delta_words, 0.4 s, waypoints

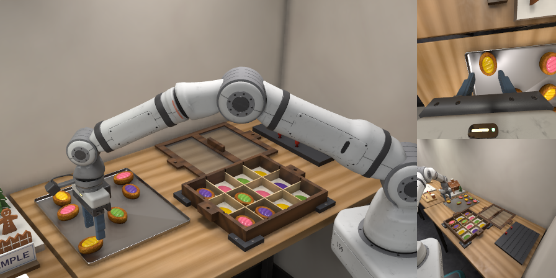R -266 807 1084, 1 100 0, -60 1 80, 51. Base. Camera 869, 1 46 89, 100 -1 0

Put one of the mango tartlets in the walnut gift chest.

R left 11 down 4 near 3 ccw 4 B500500500
